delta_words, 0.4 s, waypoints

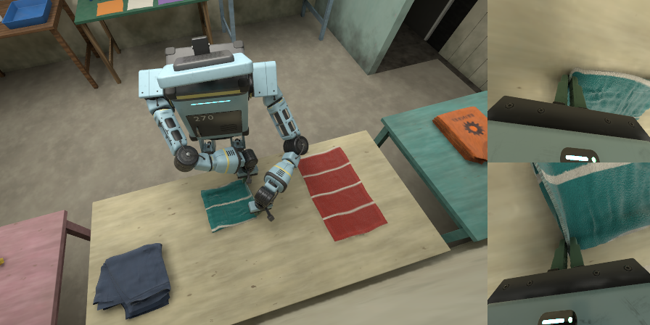R -38 1181 569, -13 98 -12, -95 -16 -28, 7. L 24 1182 384, -16 99 -4, -95 -16 -27, 6. Base. Camera 2000, -3 86 50, 100 4 0

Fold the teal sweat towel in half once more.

R left 11 up 25 near 5 tipaway 2 tipright 3 close 1 L left 11 up 26 near 4 tipaway 1 tipright 4 close 6
